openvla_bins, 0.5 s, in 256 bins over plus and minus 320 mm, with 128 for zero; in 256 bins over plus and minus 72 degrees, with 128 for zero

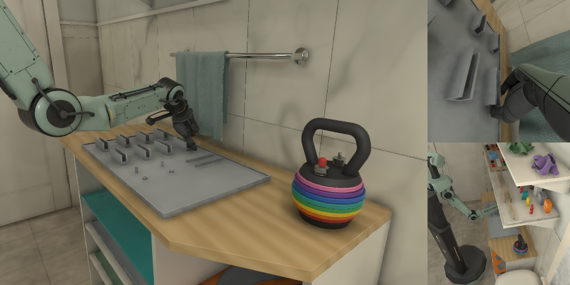R -80 6 1072, 41 83 38, -20 -33 92, 11, tips 19 33 148, 21 75 150, 8 52 89, -13 48 79. Base. Camera 345, 1 -96 -29

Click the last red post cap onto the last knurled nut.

128 128 128 128 128 128 0 128 130 128 128 125 128 128 128 128 128 128 128 128 128 128
